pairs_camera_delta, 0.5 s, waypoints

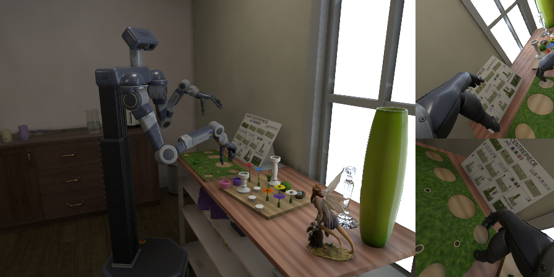R 107 125 1697, 2 97 25, 65 -20 73, 60, tips 15 9 124, 24 84 125, 6 84 125, -10 40 66, -22 39 59. L 24 -179 1897, 35 92 17, -91 30 27, 96, tips 15 12 123, 21 -106 124, 4 -106 125, -13 -107 122, -28 -104 102. Base. Camera 638, -2 -97 -25

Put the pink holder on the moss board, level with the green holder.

R: position x=-17 y=+46 z=-192 rotation rx=-0.6 ry=-25.2 rz=-6.4 index index_x=+0 index_y=+1 index_z=+0 middle middle_x=+0 middle_y=+0 middle_z=+0 ring ring_x=+0 ring_y=+0 ring_z=+0 little little_x=+0 little_y=+0 little_z=+1 | L: position x=+0 y=+0 z=+0 | base forward=+0 left=+0 turn_left=+0.0
